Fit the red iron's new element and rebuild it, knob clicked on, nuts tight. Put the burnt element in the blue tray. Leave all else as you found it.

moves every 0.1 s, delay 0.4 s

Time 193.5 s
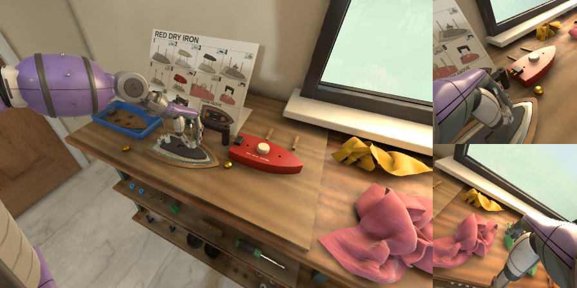C543 R594560265500600500566500575096t515488623i521606624m504606625r487607622e606543184 L483597359520595476425499434010t515466624i524444626m506439625r490457556e398530311 E541543

Lt500502500i500498500m500498500
Lt500502500i500497500m500497500
Lt500505500i500493500m500494500r500501502
Lt500507500i500489500m500493500r500501505
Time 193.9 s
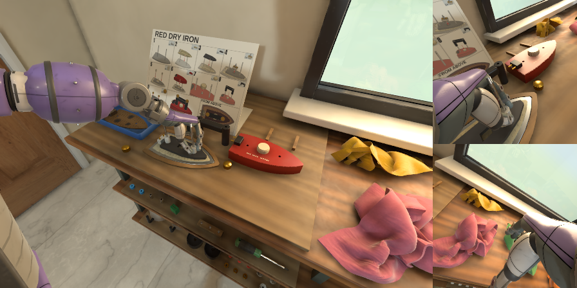C543 R594560265500600500566500575096t515488623i521606624m504606625r487607622e606543184 L483601359520595477425500434011t515467625i524443626m506439626r490457556e399531312 E541543

Li500491500m500496500r500502506
Lt500503500r500502506
Lr500501505
hold
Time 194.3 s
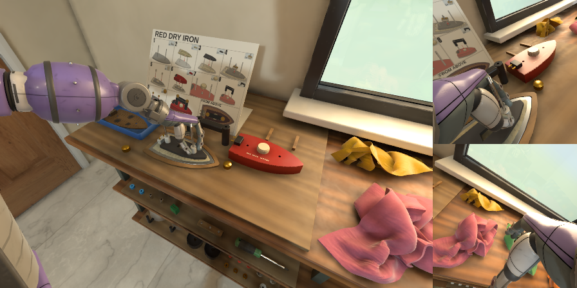C543 R594560265500600500566500575096t515488623i521606624m504606625r487607622e606543184 L482601359520595477425500434020t515471625i524438626m506434625r490458557e399531312 E541543

Lr500500502
hold
Lr500500501
hold
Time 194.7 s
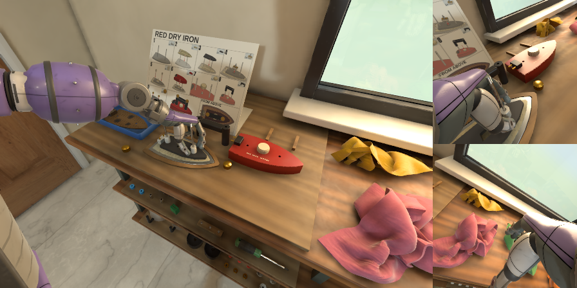C543 R594560265500600500566500575096t515488623i521606624m504606625r487607622e606543184 L482601359520595477425500434029t515475625i524431626m506431625r490460564e399531312 E541543

hold
L500483500t500505500i500496500m500496500
L500465500t500508500i500492500m500492500
L500452501e492498492
L500450500e494499494
L502450500500500500500e496499496
L506453500501498501500e501498501
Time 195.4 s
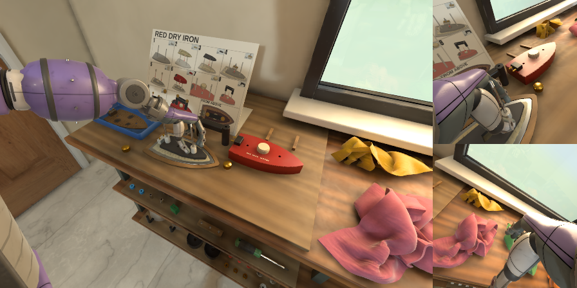C543 R594560265500600500566500575096t515488623i521606624m504606625r487607622e606543184 L483596359520595477425500434033t515477625i524429626m506429625r490460566e398530311 E541543

L521466499502496503500
L536479498503494505500
L548493497504492506500
L552504497505491506500
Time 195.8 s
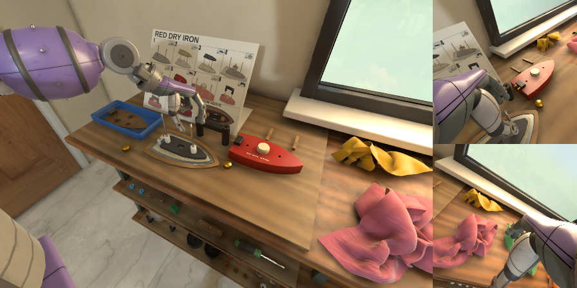C543 R594559265500600500566500575096t515488623i521606624m504606625r487607622e606543184 L483576359520595478425500433045t515483625i524423626m507423625r490460566e396529308 E541543

L553512497505491506500
L553516497505491506500
L551520497505491506500e550503530
L550523497506491506500e555503527
